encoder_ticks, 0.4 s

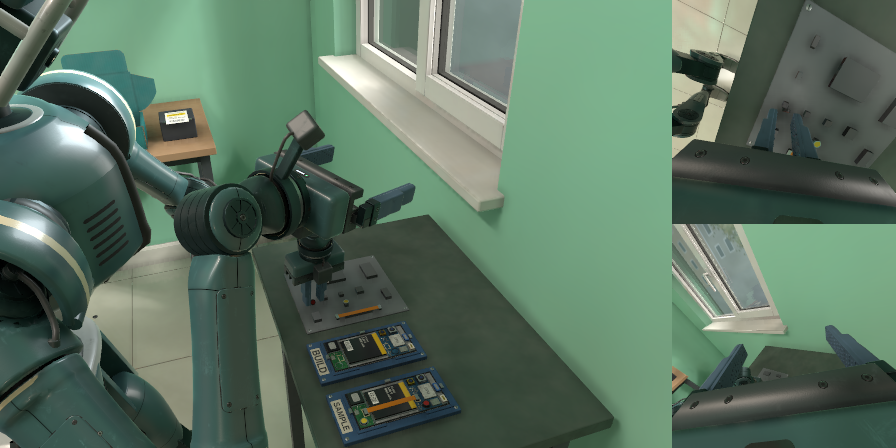R joints 41 35 -13 143 -131 74 32, 436 -111 470, 78 60 -16, 59 -80 -12, 110. L joints 26 31 -41 99 37 -106 -33, 412 223 28, -5 12 -99, 95 31 -1, 21. Torso joints 448. Base. Camera 299 -669 757, 15 84 -53, 98 -20 -3
2511,2452,1897,3673,555,2891,2411,110,2349,2402,1585,3173,2468,845,1670,21,448,0,0,2048

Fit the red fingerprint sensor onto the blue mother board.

2511,2451,1897,3673,555,2891,2411,110,2347,2399,1578,3164,2458,858,1666,21,448,0,0,2048
